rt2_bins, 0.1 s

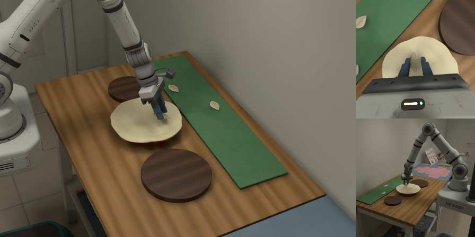R 577 8 78, 29 -23 -93, -61 -79 1, 29. Base. Camera 77 -1245 1125, 32 72 -62, 93 -37 5

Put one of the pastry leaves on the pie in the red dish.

0 128 128 123 129 128 128 189 128 128 128
